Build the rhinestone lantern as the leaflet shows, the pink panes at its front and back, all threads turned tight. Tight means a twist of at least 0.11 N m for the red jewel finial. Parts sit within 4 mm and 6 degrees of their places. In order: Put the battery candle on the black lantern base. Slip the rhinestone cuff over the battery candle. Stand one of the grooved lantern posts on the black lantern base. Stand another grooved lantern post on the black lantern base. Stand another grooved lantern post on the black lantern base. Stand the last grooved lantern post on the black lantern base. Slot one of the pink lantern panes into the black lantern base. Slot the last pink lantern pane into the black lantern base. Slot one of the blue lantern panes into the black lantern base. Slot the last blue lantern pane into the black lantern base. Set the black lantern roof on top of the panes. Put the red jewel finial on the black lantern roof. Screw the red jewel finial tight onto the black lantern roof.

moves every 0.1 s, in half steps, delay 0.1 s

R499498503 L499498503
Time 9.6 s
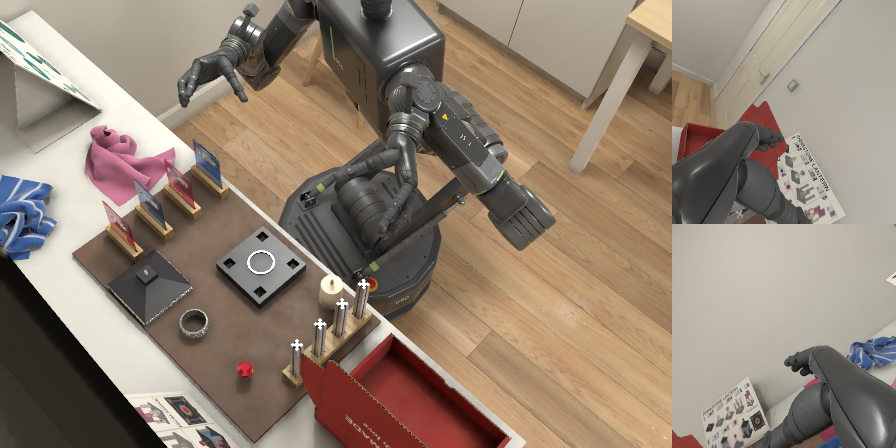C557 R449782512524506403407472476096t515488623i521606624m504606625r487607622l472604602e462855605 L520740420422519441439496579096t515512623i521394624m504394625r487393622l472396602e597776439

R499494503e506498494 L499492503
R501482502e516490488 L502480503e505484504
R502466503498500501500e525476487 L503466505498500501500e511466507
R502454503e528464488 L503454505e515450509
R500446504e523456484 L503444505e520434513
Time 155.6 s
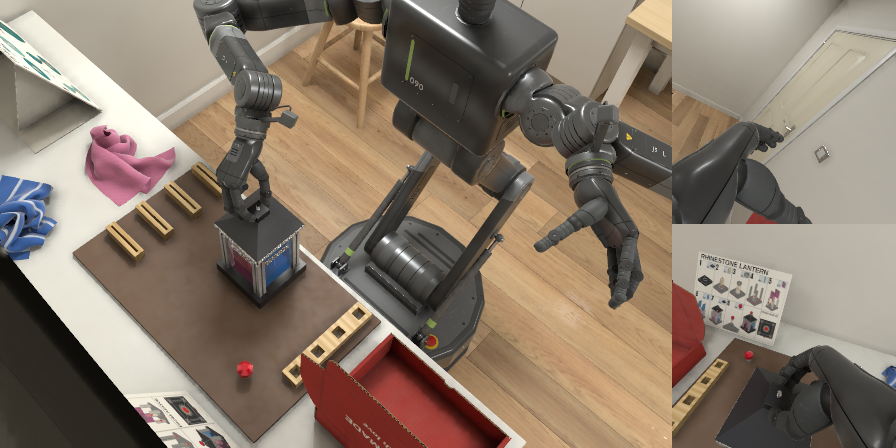C557 R474789447533589468430500428027t515525624i523567625m506567625r490540560l481537558e449766553 L589705371440519422420496560096t515512623i521394624m504394625r487393622l472396602e666730419

hold
R498506499499498502500e499498502
R498514499e500500503
R497516500499500502500
R497510500
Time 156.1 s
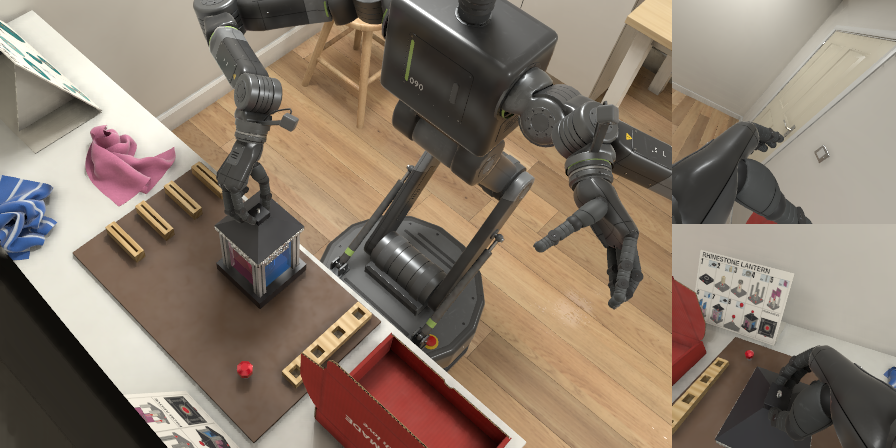C557 R474792447532589468431499428027t515525624i523567625m506567625r490540560l481537558e449766554 L589705371440519422420496560096t515512623i521394624m504394625r487393622l472396602e666730419

R497508500
R497506500
R499506502
R499506502
R499508502
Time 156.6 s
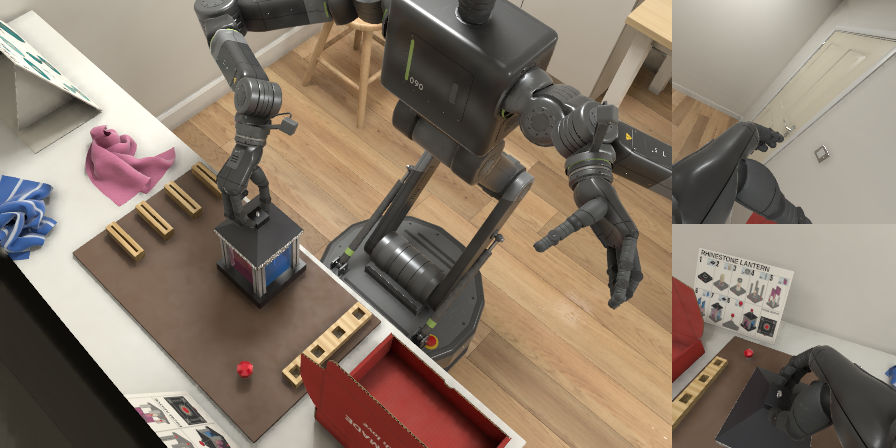C557 R474794447532589468431499428027t515525624i523567625m506567625r490540560l481537558e449767554 L589705371440519422420496560096t515512623i521394624m504394625r487393622l472396602e666730419

R499508502
R499508502
R499506502
hold
hold
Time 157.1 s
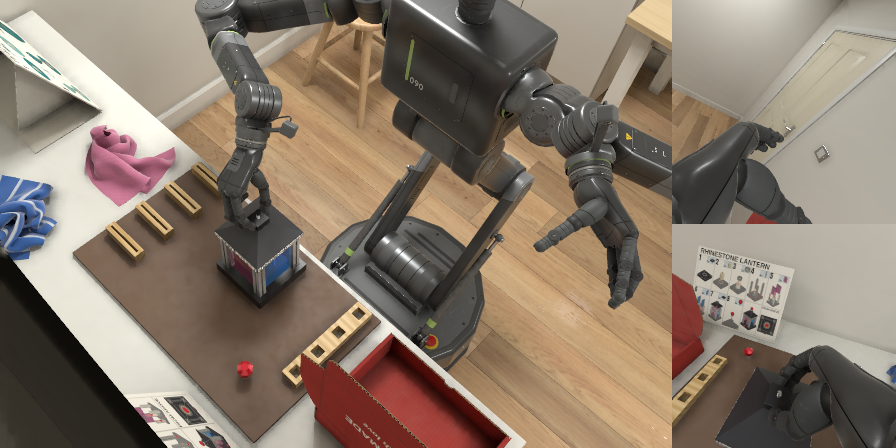C557 R474796447532589468431499428027t515525624i523567625m506567625r490540560l481537558e450768554 L589705371440519422420496560096t515512623i521394624m504394625r487393622l472396602e666730419

R500502500t501512497i499495498m500494498l500499501
Rt500499500i500499500m500499500l500500501
Ri500501500m500501500l500501500
R499500502t500499500i500502500m500502500l500501500
R499500502t500499500i500502500m500503500
Rt500498500i500503500m500503500l501500500
Rt500492500i500508500m500508500r500500502l501500500
Rt500491500i500510500m500510500l500501501
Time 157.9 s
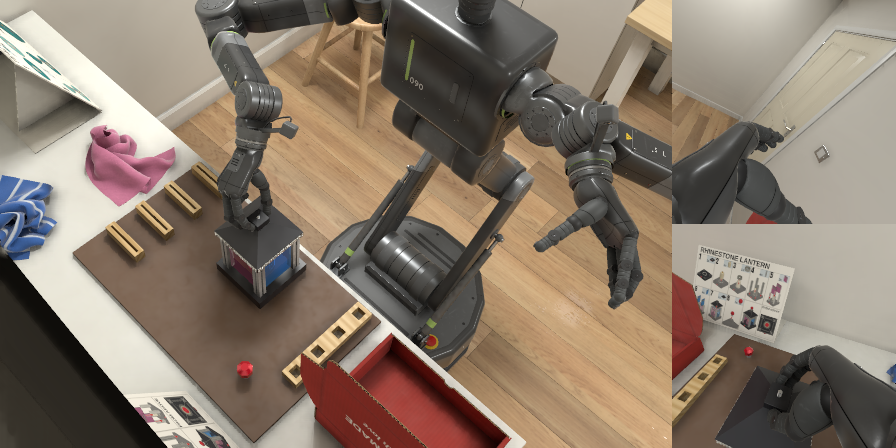C557 R474796447532589468431499428034t515522624i523571625m506571625r490540560l480537558e450768554 L589705371440519422420496560096t515512623i521394624m504394625r487393622l472396602e666730419

hold
Rr500500502
Rr500500502
Rr500500502
Rr500500502l500501500
Rr500500502
Rr500500502
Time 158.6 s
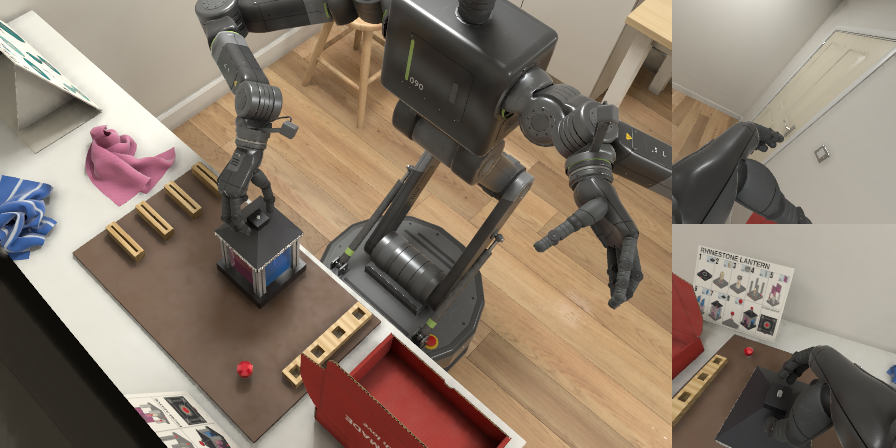C557 R474796447532589468431499428052t515513624i523580625m506581625r490540565l479539559e450768554 L589705371440519422420496560096t515512623i521394624m504394625r487393622l472396602e666730419

R499498502
R499488502
R499472502
R499458494500498503500
R499452484501496506500
R498460462505490511500
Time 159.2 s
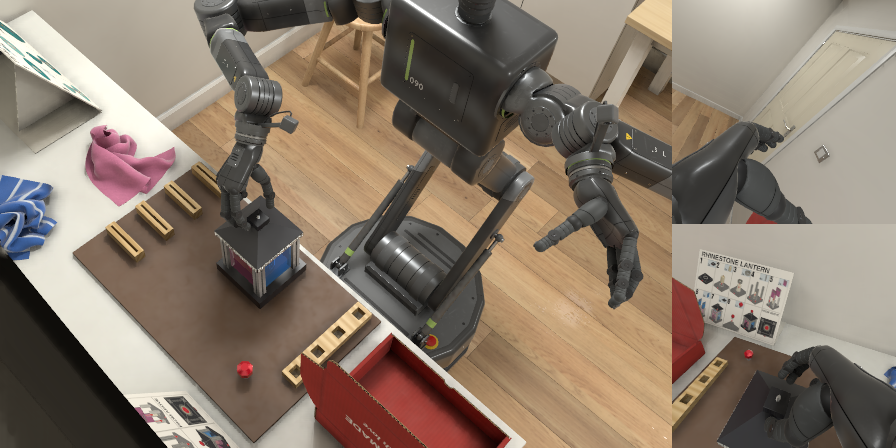C557 R474790446531590468432498427052t515513624i523580625m506581625r490540566l479539559e449765552 L589705371440519422420496560096t515512623i521394624m504394625r487393622l472396602e666730419

R499480433508484520500
R499502411512478528500
R497518400513474534500e516480394
R498530398513470536500e525478392
R498538398513470536500
